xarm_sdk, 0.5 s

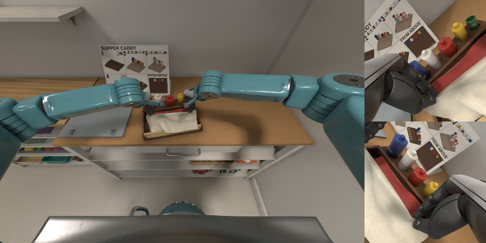R 549 -32 938, 0 0 -100, 92 40 0, 0, tips 15 33 124, 21 45 124, 7 44 124. L 524 149 942, 0 0 -100, -99 -13 0, 0, tips 15 -39 124, 22 -46 124, 3 -44 124. Base. Head 0 52. Camera 143 0 1358, 62 0 -79, 0 -100 0
right.set_servo_cartesian([548.9, -32.3, 938.0, 179.9, -0.1, 113.6])
right.set_gripper_position(0)
right.move_thumb(14.7, 33.1, 123.7)
right.move_index(21.2, 45.0, 123.7)
right.move_middle(6.7, 43.6, 123.7)
left.set_servo_cartesian([523.9, 148.9, 941.6, -179.7, 0.0, -82.6])
left.set_gripper_position(0)
left.move_thumb(14.7, -38.5, 123.5)
left.move_index(21.5, -46.3, 124.3)
left.move_middle(3.0, -44.4, 124.4)
base.move(0.0, 0.0, 0.0)
head.move(0.1, 52.0)

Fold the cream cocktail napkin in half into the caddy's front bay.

right.set_servo_cartesian([549.9, -31.9, 936.8, 179.9, -0.1, 113.8])
right.move_thumb(17.1, 54.5, 115.9)
right.move_index(18.8, 32.0, 116.8)
right.move_middle(5.5, 38.0, 120.4)
left.set_servo_cartesian([524.6, 149.4, 940.6, -179.8, 0.0, -82.5])
left.move_thumb(18.1, -58.6, 115.3)
left.move_index(19.1, -32.6, 117.4)
left.move_middle(4.5, -38.8, 121.1)
head.move(0.0, 52.0)
